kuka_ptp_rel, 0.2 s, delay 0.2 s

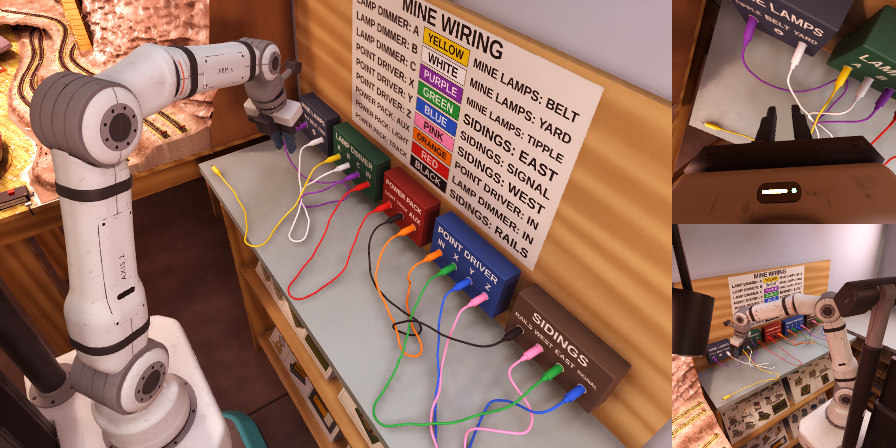R joints -34 12 97 -2 56 5, 507 296 113, 22 12 -97, 50 -87 1, 21. Torso joints 311. Camera 150 -527 727, 36 62 -69, 86 -52 -2

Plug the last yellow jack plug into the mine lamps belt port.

PTP_REL {A1 -3.08, A2 -0.01, A3 0.88, A4 2.50, A5 -0.46, A6 -11.14}
